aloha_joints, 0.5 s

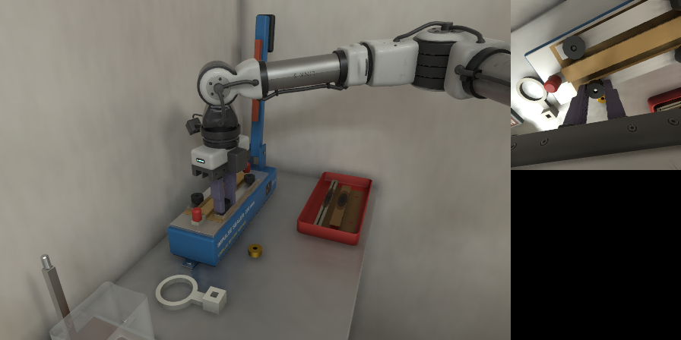R joints 41 95 -96 93 -85 84 41, 780 51 95, -1 0 -100, 20 -98 0, 23. Torso joints 687. Base. Camera 345 405 428, 64 -64 -43, -71 -71 0
[0.712, 1.657, -1.676, 1.629, -1.484, 1.471, 0.707, 0.21, 0.687, 0.000, 0.000, 0.000]

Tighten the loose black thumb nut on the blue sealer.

[0.710, 1.670, -1.696, 1.626, -1.478, 1.442, 1.915, 0.12, 0.690, 0.000, 0.000, 0.000]
